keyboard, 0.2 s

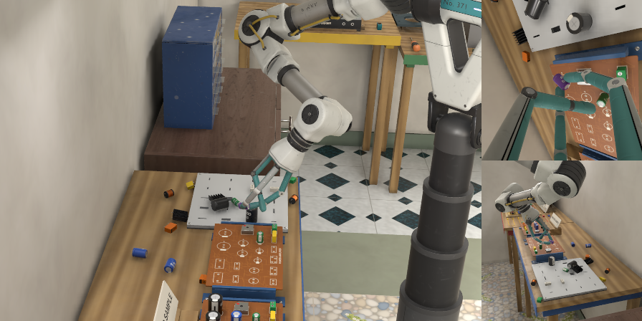R 35 939 1606, -56 83 3, 54 39 -75, 34, tips 0 46 164, 11 4 199, -12 3 199. Base. Camera 1033, 1 45 89, 100 -2 0

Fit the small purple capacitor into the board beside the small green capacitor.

> a10 r2 s23 k14 e8 l4 x15
